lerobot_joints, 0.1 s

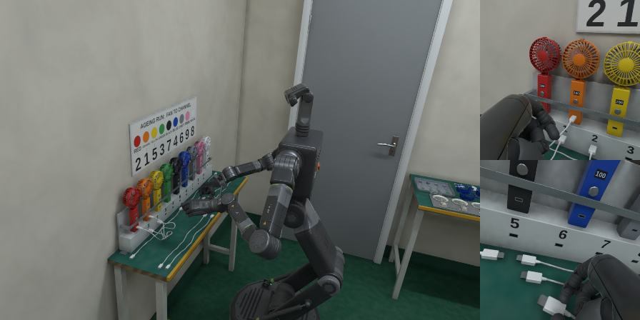R joints 37 30 -64 97 8 -65 90, 502 -84 31, 15 29 -94, 95 -31 5, 4, tips 18 33 106, 18 60 108, 7 44 64, -10 41 57, -22 41 52. L joints -3 48 -28 130 -24 -59 115, 440 248 162, 67 -33 -66, -67 -66 -34, 12, tips 17 -28 106, 17 -66 108, 6 -44 74, -10 -40 66, -21 -39 60. Torso joints 352. Base. Camera -194 1559 1023, 27 -88 -38, -95 -32 7
{"right_j1.pos": 37.1, "right_j2.pos": 29.8, "right_j3.pos": -64.5, "right_j4.pos": 97.5, "right_j5.pos": 7.8, "right_j6.pos": -65.1, "right_j7.pos": 90.0, "right_grip.pos": 4, "right_thumb_x.pos": 17.7, "right_thumb_y.pos": 32.7, "right_thumb_z.pos": 106.1, "right_index_x.pos": 18.1, "right_index_y.pos": 59.6, "right_index_z.pos": 108.1, "right_middle_x.pos": 6.8, "right_middle_y.pos": 43.8, "right_middle_z.pos": 63.9, "right_ring_x.pos": -9.5, "right_ring_y.pos": 41.1, "right_ring_z.pos": 57.1, "right_little_x.pos": -21.5, "right_little_y.pos": 40.8, "right_little_z.pos": 51.7, "left_j1.pos": -3.2, "left_j2.pos": 48.3, "left_j3.pos": -27.8, "left_j4.pos": 129.6, "left_j5.pos": -23.9, "left_j6.pos": -58.9, "left_j7.pos": 114.5, "left_grip.pos": 13, "left_thumb_x.pos": 17.3, "left_thumb_y.pos": -27.5, "left_thumb_z.pos": 106.1, "left_index_x.pos": 17.3, "left_index_y.pos": -66.2, "left_index_z.pos": 107.7, "left_middle_x.pos": 6.4, "left_middle_y.pos": -43.5, "left_middle_z.pos": 74.1, "left_ring_x.pos": -9.9, "left_ring_y.pos": -40.1, "left_ring_z.pos": 66.0, "left_little_x.pos": -21.5, "left_little_y.pos": -39.1, "left_little_z.pos": 59.6, "t1.pos": 352.0, "forward.pos": 0.0, "left.pos": 0.0, "turn_left.pos": 0.0}

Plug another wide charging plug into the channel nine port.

{"right_j1.pos": 33.8, "right_j2.pos": 30.5, "right_j3.pos": -61.1, "right_j4.pos": 99.0, "right_j5.pos": 2.4, "right_j6.pos": -69.2, "right_j7.pos": 97.6, "right_grip.pos": 0, "right_thumb_x.pos": 18.0, "right_thumb_y.pos": 36.9, "right_thumb_z.pos": 103.5, "right_index_x.pos": 19.3, "right_index_y.pos": 51.8, "right_index_z.pos": 104.3, "right_middle_x.pos": 6.8, "right_middle_y.pos": 44.8, "right_middle_z.pos": 62.9, "right_ring_x.pos": -10.6, "right_ring_y.pos": 42.0, "right_ring_z.pos": 56.6, "right_little_x.pos": -21.0, "right_little_y.pos": 40.5, "right_little_z.pos": 52.0, "left_j1.pos": -3.2, "left_j2.pos": 48.3, "left_j3.pos": -27.8, "left_j4.pos": 129.6, "left_j5.pos": -23.9, "left_j6.pos": -59.0, "left_j7.pos": 114.5, "left_grip.pos": 13, "left_thumb_x.pos": 17.2, "left_thumb_y.pos": -27.4, "left_thumb_z.pos": 105.7, "left_index_x.pos": 17.2, "left_index_y.pos": -65.9, "left_index_z.pos": 107.7, "left_middle_x.pos": 6.4, "left_middle_y.pos": -43.6, "left_middle_z.pos": 73.9, "left_ring_x.pos": -9.9, "left_ring_y.pos": -40.1, "left_ring_z.pos": 66.1, "left_little_x.pos": -21.3, "left_little_y.pos": -39.1, "left_little_z.pos": 60.1, "t1.pos": 352.0, "forward.pos": 0.0, "left.pos": 0.0, "turn_left.pos": 0.0}
